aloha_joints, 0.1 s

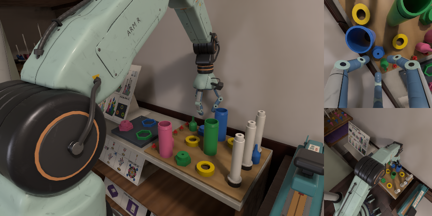R joints -24 42 78 -7 55 -108, 533 227 121, -1 -5 -100, -72 70 -3, 47, tips 0 -31 147, 27 16 147, -27 16 147. Torso joints 284. Base. Camera -22 -268 448, 52 75 -40, 81 -59 -5
[-0.412, 0.735, 1.357, -0.114, 0.962, -1.893, 0.33, 0.000, -0.031, 0.147, 0.027, 0.016, 0.147, -0.027, 0.016, 0.147, 0.284, 0.000, 0.000, 0.000]

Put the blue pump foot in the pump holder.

[-0.412, 0.761, 1.365, -0.117, 0.929, -1.888, 0.33, 0.000, -0.031, 0.147, 0.027, 0.016, 0.147, -0.028, 0.016, 0.146, 0.284, 0.000, 0.000, 0.000]
